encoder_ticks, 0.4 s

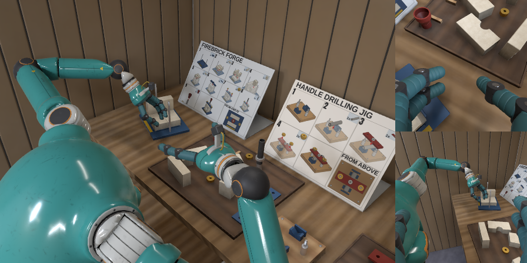R joints 54 64 20 139 128 -57 82, 301 -92 363, 1 99 -14, 100 -2 -1, 126, tips 0 -75 146, 12 74 147, -12 74 147. L joints 132 126 -114 121 -56 51 -136, 429 361 129, 40 -52 -76, -80 -60 -1, 39, tips 0 28 146, 12 -28 147, -12 -28 147. Torso joints 400. Base. Camera -75 -728 895, 43 70 -57, 85 -53 0
2661,2781,2271,3631,3508,1397,2979,126,0,-75,146,12,74,147,-12,74,147,3555,3487,752,3424,1416,2624,499,39,0,28,146,12,-28,147,-12,-28,147,400,0,0,2048

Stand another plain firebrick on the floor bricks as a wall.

2661,2781,2271,3631,3509,1397,2979,126,0,-75,146,12,74,147,-12,74,147,3556,3384,746,3450,1479,2640,387,39,0,28,146,12,-27,147,-12,-28,147,400,0,0,2048
